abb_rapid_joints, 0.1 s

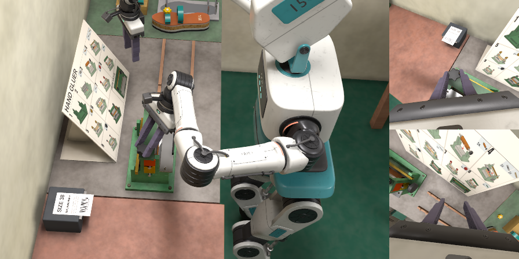R joints 107 39 -102 71 -77 93 4, 559 -286 210, 0 0 -100, 44 -90 0, 60. L joints 102 23 -96 107 -106 100 117, 495 121 198, 41 28 -87, 57 -82 0, 34. Torso joints 356. Base. Camera 407 1136 1616, -4 -61 -79, -100 -1 5
T_ROB_R: MoveAbsJ [106.7,39.3,-102.2,71.2,-77.3,92.8,4.5], vmax, fine, tool0;
T_ROB_R: g_MoveTo 60.4;
T_ROB_L: MoveAbsJ [102.3,23.0,-95.7,107.5,-105.7,99.9,117.2], vmax, fine, tool0;
T_ROB_L: g_MoveTo 34.2;
Set_torso [356.4];
Set_base [0.0,0.0,0.0];

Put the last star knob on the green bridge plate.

T_ROB_R: MoveAbsJ [106.7,39.2,-102.2,71.2,-77.3,92.9,4.5], vmax, fine, tool0;
T_ROB_L: MoveAbsJ [102.2,23.2,-95.9,107.7,-105.9,99.7,117.3], vmax, fine, tool0;
T_ROB_L: g_MoveTo 50.1;
Set_base [0.0,0.1,0.0];
